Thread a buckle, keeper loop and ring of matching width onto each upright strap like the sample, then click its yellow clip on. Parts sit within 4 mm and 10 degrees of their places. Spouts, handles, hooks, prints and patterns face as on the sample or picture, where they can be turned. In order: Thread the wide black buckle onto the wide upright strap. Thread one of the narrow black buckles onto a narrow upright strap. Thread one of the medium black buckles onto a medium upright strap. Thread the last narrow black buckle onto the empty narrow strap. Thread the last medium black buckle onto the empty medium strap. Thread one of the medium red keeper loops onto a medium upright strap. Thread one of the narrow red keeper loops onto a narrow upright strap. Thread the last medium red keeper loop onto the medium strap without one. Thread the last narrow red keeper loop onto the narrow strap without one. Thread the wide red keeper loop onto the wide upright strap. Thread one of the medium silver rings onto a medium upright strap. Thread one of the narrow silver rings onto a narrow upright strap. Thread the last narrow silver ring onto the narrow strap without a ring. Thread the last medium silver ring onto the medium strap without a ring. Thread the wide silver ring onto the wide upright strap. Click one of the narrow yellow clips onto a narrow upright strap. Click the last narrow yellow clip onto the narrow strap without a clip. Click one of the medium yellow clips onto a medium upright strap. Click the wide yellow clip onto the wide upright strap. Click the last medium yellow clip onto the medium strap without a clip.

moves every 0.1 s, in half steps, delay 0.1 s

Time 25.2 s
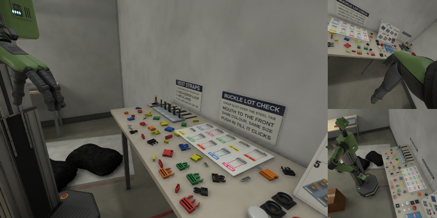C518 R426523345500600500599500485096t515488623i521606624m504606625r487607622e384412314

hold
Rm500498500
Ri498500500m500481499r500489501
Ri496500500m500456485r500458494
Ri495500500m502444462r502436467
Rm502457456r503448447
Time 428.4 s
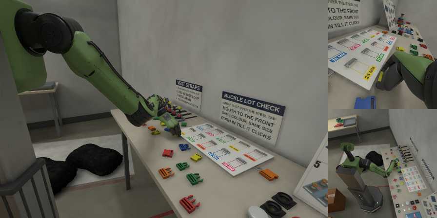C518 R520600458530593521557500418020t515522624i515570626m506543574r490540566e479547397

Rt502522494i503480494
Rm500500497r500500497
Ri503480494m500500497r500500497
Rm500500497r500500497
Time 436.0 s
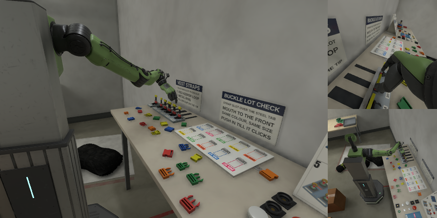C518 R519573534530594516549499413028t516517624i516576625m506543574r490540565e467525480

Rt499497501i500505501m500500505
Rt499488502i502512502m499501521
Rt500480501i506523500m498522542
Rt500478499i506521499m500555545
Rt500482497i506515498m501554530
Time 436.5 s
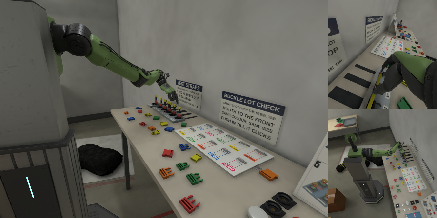C518 R519573534530594516549499413056t515502626i519594627m505552606r490540566e467525480

Ri504508498m502541510
Rm501519500
hold
hold
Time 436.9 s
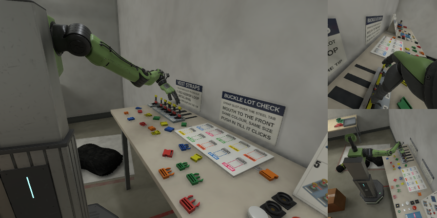C518 R519573534530594516549499413096t515488623i524605625m506604626r490540566e467525480

hold
R495486507499492503500t500508501i500496501m500496500
R488474520496482506500t500516501i500488501m500488500
R477474534495470512500t500515501i500488501m500488500
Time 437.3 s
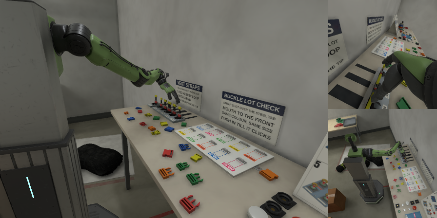C518 R518571536528595516552499415096t515492624i524603625m506604625r490540566e467525480

R468482548492456515500t500512500i500489500m500488500
R458492559491446518500t500513500i500490500m500488500
R453498567491438518500t500514500i500489500m500488500
R450498568492434515500t500515500i500489500m500488500
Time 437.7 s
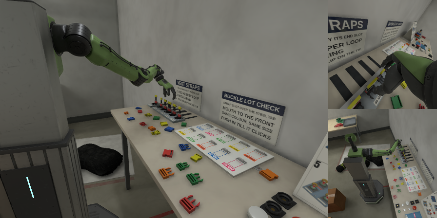C518 R510568547511598517579502438063t515510624i524587626m506588625r490540566e465524482

R449496567490434512500t500511500i500489500m500488500
R449498562491434509500t500509500i500489500m500488500
R449498562492434506500t500507500i500488500m500488500
R447500563492432502500t500501499i500497499m500498499
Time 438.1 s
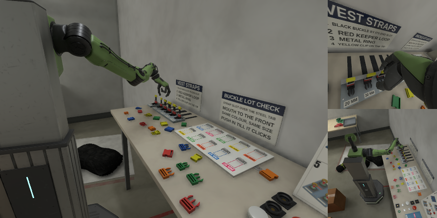C518 R498567560495599510598506484034t515524624i524574626m506573625r490540566e460524486

R446498561495432498500t501509498i499494499m500495499r500500498
R445500559495434496500t500499500i500498500m500499500r499500500
R445500559496434493500t501507499i500494499m500494499r500500499
R449500553495440491500t500498501i500499500m500498500r500500501
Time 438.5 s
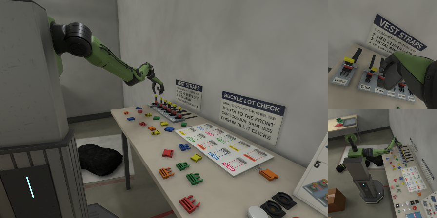C518 R486567573494600502594505534024t515528624i523567625m506568625r490540565e455525489

R455500543497448490500t500505499i500498499m500497499
R465500533500462491500t500497501i500502501m500501501
R476500523501476493500t500504499i500498500m500498500r500500499
R488500513501488497500t500497501i500501501m500501501r500500501
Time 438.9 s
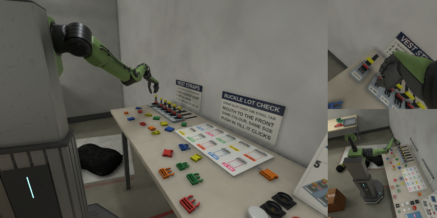C518 R478568581501600499577500564021t515530624i524566625m506566625r490540566e449526492

hold
Ri500501500r500500501
hold
B499500499
B494500490
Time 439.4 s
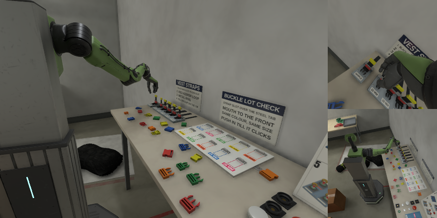C518 R477568583502600500574499567023t515528624i523566625m506566625r490540566e449526492

B485500473
R505498493500500500500 B475501458
B468501452
R504496494 B467501452
